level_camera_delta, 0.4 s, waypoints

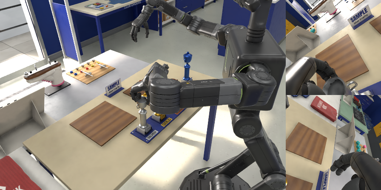R -43 551 1378, 0 100 0, -81 0 -59, 69, tips 15 5 124, 23 89 126, 7 88 126, -10 40 66, -21 39 60. L -46 714 967, 0 100 -1, 84 0 -54, 46, tips 16 -15 124, 24 -77 125, 6 -77 125, -10 -40 61, -21 -40 55. Base. Camera 926, -3 58 82, 100 6 0

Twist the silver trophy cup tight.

R500500501500500500501t500499499i500500500m500500500r500500500l500500500 L500502500500571499486t500479496i499512498m500512497r500499496l500499497 B500500500
